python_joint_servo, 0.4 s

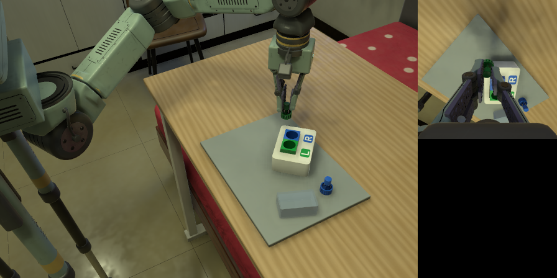R joints -31 113 78 90 67 102 70, 711 -152 114, 0 1 -100, 73 -68 -1, 12. Torso joints 588. Base. Camera 324 -695 627, 24 69 -68, 91 -41 -9
arm.servo_j([-0.549, 1.971, 1.353, 1.565, 1.167, 1.783, 1.222])
arm.gripper.move(0.012)
torso.move(0.588)
base.move(0.000, 0.000, 0.000)

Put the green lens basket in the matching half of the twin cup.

arm.servo_j([-0.397, 2.008, 1.375, 1.562, 1.125, 1.787, 1.072])
arm.gripper.move(0.008)
